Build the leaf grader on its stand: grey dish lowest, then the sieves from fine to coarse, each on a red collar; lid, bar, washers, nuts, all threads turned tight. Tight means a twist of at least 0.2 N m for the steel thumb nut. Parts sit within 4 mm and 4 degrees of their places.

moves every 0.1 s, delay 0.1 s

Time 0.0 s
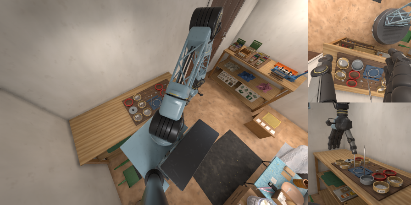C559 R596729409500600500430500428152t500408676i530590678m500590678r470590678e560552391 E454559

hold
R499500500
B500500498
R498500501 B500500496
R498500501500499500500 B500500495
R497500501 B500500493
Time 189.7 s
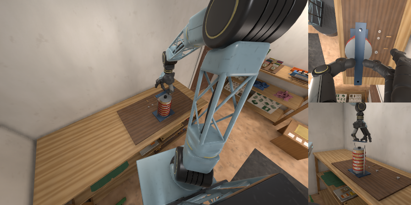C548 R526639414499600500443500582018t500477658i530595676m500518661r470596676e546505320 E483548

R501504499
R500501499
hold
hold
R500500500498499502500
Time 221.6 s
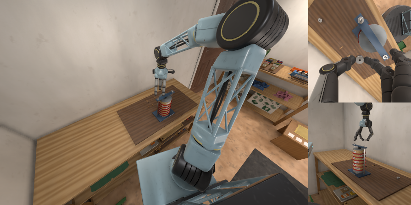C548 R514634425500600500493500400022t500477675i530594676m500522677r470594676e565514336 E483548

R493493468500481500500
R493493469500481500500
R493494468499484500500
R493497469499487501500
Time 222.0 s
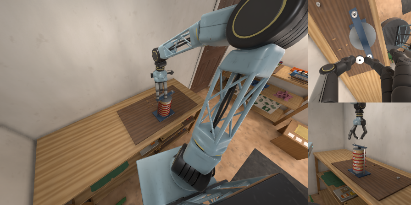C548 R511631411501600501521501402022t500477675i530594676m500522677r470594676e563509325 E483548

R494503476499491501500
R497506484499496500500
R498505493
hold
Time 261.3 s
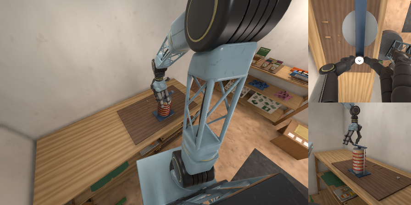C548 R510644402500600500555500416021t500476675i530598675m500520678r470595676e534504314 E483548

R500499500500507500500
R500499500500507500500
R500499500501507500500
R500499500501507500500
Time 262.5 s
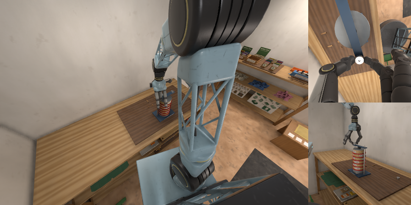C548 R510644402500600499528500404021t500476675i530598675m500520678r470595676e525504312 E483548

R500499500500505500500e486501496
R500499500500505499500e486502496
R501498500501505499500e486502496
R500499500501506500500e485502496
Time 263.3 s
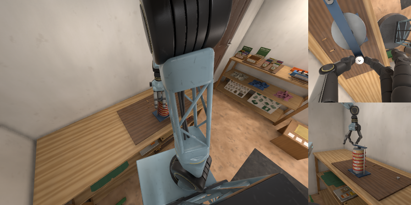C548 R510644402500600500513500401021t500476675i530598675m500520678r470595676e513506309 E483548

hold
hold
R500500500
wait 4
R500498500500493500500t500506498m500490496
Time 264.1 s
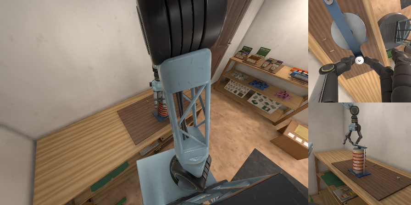C548 R510644402500600500513500401021t500476675i530598675m500520678r470595676e511506309 E483548

R500497500500484500500t500500501m500499500
R500497500500474500500t500499500m500501500
R500497500500466500500
R500499499500461500500t500499499m500500499
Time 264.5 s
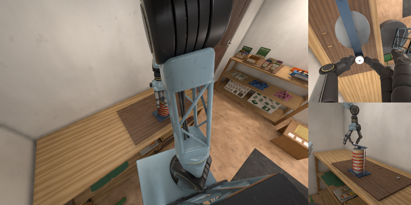C548 R510643402500600499535499406024t500475676i530598675m500522679r470595676e513505309 E483548

R501500499500459500500t500499499m500501499
R501500499500457501500t500496500m500503500
R500500499500457501500t500496500m500503500
R500500499500457500500t500498500
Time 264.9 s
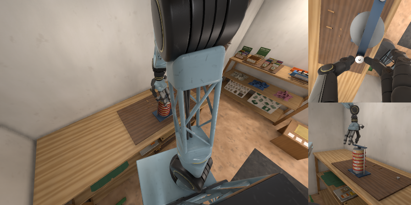C548 R510643402500600500583500444027t500473675i530598675m500523678r470595676e518505310 E483548

R499500500500457500500i500513492m500502500r500514493
R500500500500458500500i500520488r500517491
R501500500500458500500i500520487r500517490
R500500499500457500500t500500501i500515489r500516489
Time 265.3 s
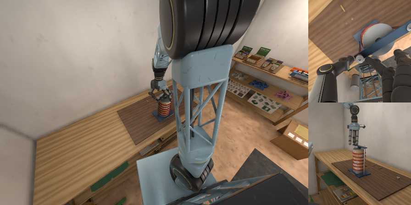C548 R510643401500600500600500505032t500471675i530608670m500526678r470605671e521504310 E483548

R500500500500457500500i500509493r500514490
R501499500500458500500r500510492
R501499500500458501500i500503497r500505496
R500500500499457501500i500502498r500502498
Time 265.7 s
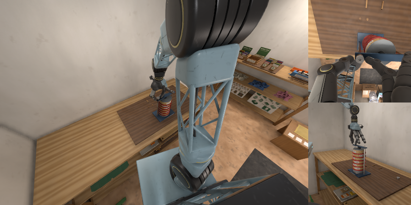C548 R510643401501600500577499564032t500471676i530623659m500526678r470623659e524504310 E483548

R500500500499457500500i500503497r500504496
R500500500500457500500r500503497
R501500500500458500500r500503497
R501500500500458500500i500504496r500504496
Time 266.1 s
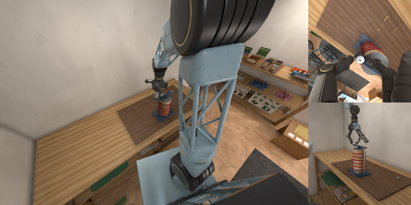C548 R510643401500600500522500598032t500471676i530622660m500527678r470622659e527503311 E483548

R500500501500457500500r500504496
R500500500500457500500
R501500500500458500500
R500500501500458500500i500504496r500503497
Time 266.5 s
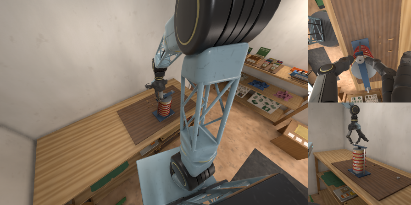C548 R510643402500600500466500594032t500471676i530622659m500527678r470622659e529503312 E483548

R500500501500457500500
R501500500500457500500
R500500500499458500500r500503497
R500500500499459500500
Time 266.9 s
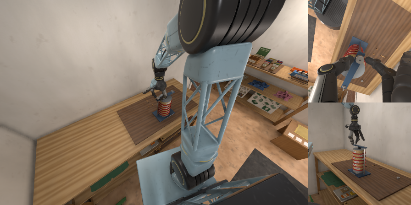C548 R510643402500600500412500547032t500471676i530622659m500527678r470621660e531503312 E483548

R500500501500459501500
R500500500500458501500
R500500500500458500500r500503497
R499500501500457500500e500500501
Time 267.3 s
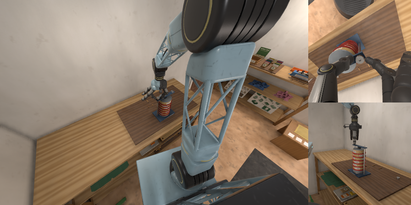C548 R510643402500600500401500486032t500471676i530622659m500527678r470621661e533503313 E483548

R500500501500457500500
R499500500500458500500r500503497
R500500500500458500500
R500500500500457500500r500503497
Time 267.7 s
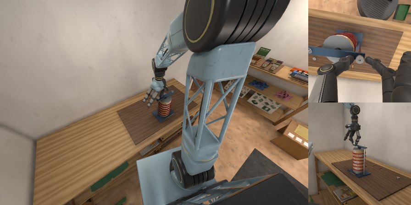C548 R510643402500600500430500429032t500471676i530622659m500527678r470619662e533503314 E483548

R500500500500457500500r500503497
R500500500500459500500r500503497
R499500500500472500500r500503497
R500500500500486500500
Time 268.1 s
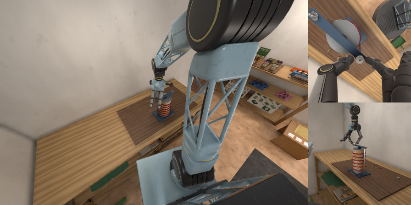C548 R510643402500600500486500401032t500471676i530622659m500527678r470617664e535503314 E483548

R500500500500493500500r500505496
R500500500500495500500
R500500499500495500500
R500500499500495500500r500505496
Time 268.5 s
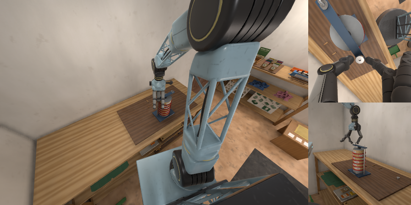C548 R510643402500600500502500400032t500471676i530622659m500527678r470618663e536503314 E483548

R500500500500495500500r500505496
R500500501500494500500
R500500500500494500500
R500500499500495500500
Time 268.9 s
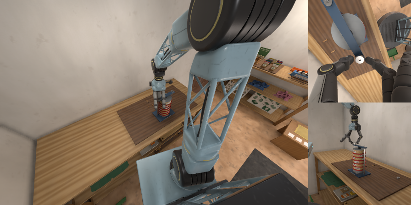C548 R510643402500600500511500401032t500471676i530622659m500527678r470623658e536504314 E483548

R500500500500495500500e507500502
R500500500500494500500e512501504
R501500500500494501500e513501504
R500501500500494501500e514501504
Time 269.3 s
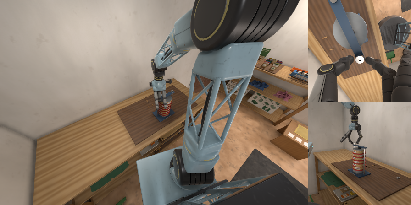C548 R510643402501600500519500402032t500471676i530622659m500527678r470625657e539504315 E483548

R500500500500495500500e516502505
R501500500500495500500e516502505
R500500500500494500500e516502505
R499500500500494500500e516503506
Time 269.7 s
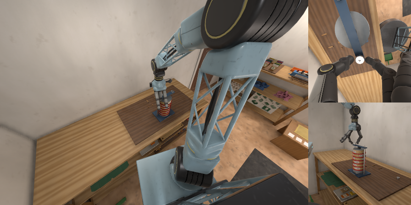C548 R510643402500600500526500404032t500471676i530622659m500527678r470625657e545504317 E483548

R500500500500494500500e517503506
R501500500500493500500e521504507
R500500499500492501500e524505509
R500500500499491501500e526506509
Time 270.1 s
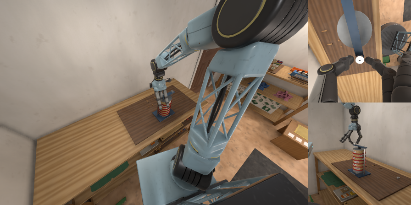C548 R510643402501600500537500407032t500471676i530622659m500527678r470625657e553505320 E483548

R500500500500491500500e526508510
R500501500500491500500e526509510
R500501500500491500500e526509511
R500500500500492500500e524509510
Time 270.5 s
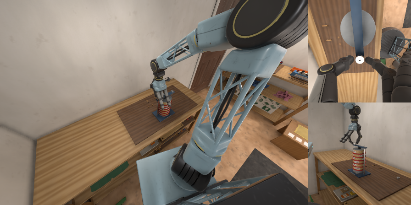C548 R509643402500600500549500413032t500471676i530622659m500527678r470625657e564508324 E483548

R500500500500495500500
hold
hold
R500500500500503500500t500503500i500503497m500497500e502501501
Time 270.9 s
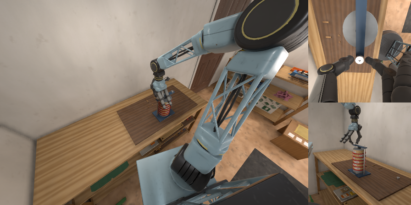C548 R509643402500600500556500417032t500471676i530622659m500527678r470625657e570511326 E483548

R501500500500506500500t500506500m500495500e504502502
R501500500500508500500m500495500
R500500500500508500500t500506500i500503497m500495500
R499500500500507500500t500502499m500498499
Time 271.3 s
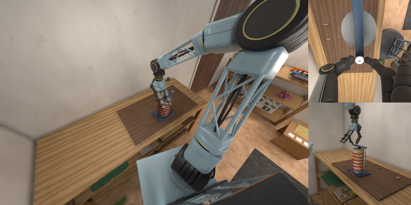C548 R510643402500600500550500413025t500475676i530621660m500523678r470625657e571511327 E483548

R500500500500508500500t500506498i500502498m500492497r500497502
R500500500500512500500t500510496i500499501m500485494r500493506
R500500500500518500500t500513495i500495504m500480492r500493506
R500500500500526500500i500493506m500481493r500492506
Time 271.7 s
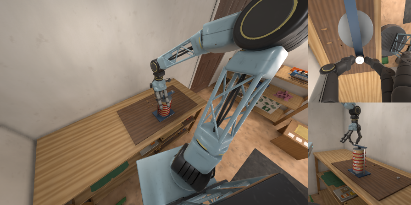C548 R509643402500600500540500408023t500476676i530620661m500522678r470623658e569510326 E483548

R500499500500534500500i500492506r500492506
R501499500500541500500i500493505r500492506
R500499500500545500500i500495503r500492505
R500499500500546500500r500492505
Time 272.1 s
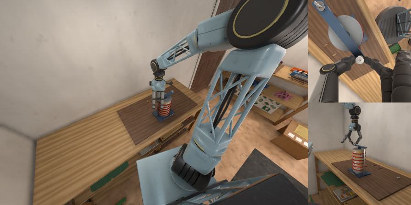C548 R510644402500600500488500401021t500477676i530610669m500521678r470613666e562508323 E483548

R501499500500545500500i500501499r500492505
R501499499500545500500r500492505
R501499499500545499500m500481493r500492504
R501499499500545499500
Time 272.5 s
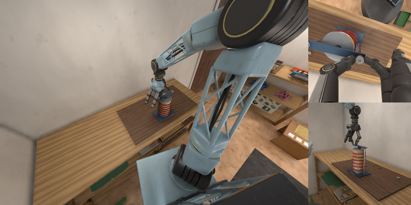C548 R510644402500600500428500431021t500477676i530603673m500521678r470603672e555506320 E483548

R501499499500544500500
R501499499500544500500r500496501
R501499499500543500500
R501499499500543499500
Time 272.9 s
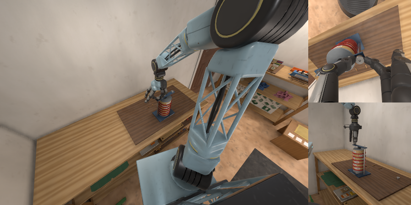C548 R510644402500600500400500491021t500477675i530603673m500521678r470597675e550505319 E483548

R501499499500543499500
R500499499500543500500
R501499498500544500500
R501499499500544500500
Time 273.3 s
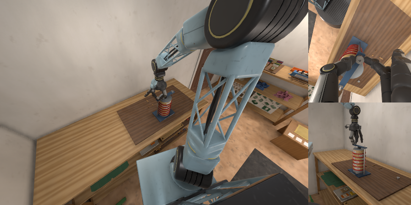C548 R510644402500600500416500554021t500477675i530603673m500521678r470594676e546504317 E483548

R500499499500543500500e497499498
R500499499500542500500
R500499499500542500500
R500499498499542499500
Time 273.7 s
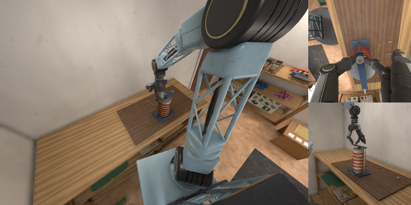C548 R510644402500600500466500594021t500478675i530603673m500522678r470594676e544504316 E483548

R500499499499542500500
R500499499500541500500
R500498499500541499500
R500499499500542500500
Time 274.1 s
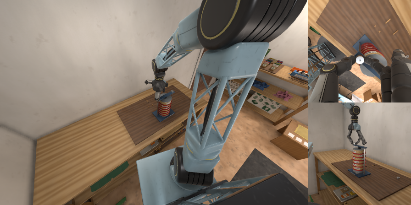C548 R510644401500600500528500596021t500478675i530603673m500522678r470594676e541504315 E483548

R500499499500542500500
R500498499500541500500
R500499499500541500500
R500499499500542500500
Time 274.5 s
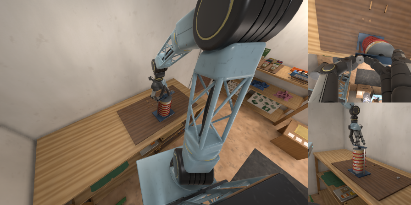C548 R510644401500600500580500561021t500478675i530603673m500522678r470594676e539504315 E483548

R500499499500542500500
R500499499499542500500
R500498499499541500500
R500499499500541500500e499500499
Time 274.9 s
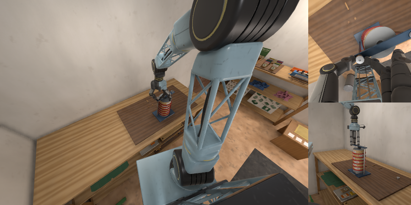C548 R510644401500600500600500501021t500477676i530603673m500521678r470594676e537503314 E483548

R500499499500542500500
R500498499500542500500
R500499500500538500500
R500499500500525500500
